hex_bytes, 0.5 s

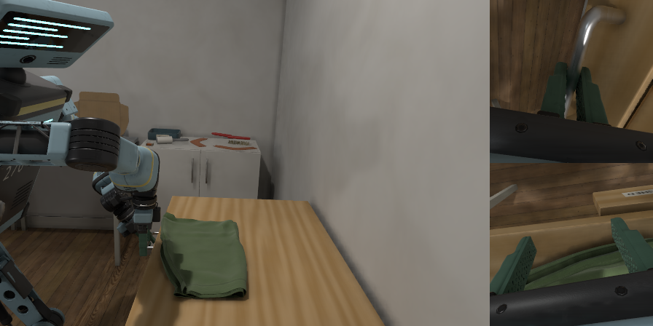R -262 536 993, 0 100 0, -16 0 99, 80. L -313 668 1263, 62 78 5, 78 -62 5, 12. Base. Camera 1370, 2 26 97, 100 -6 0

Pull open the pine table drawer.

8008008008008008004618075B26408067FE80FFFF800800800
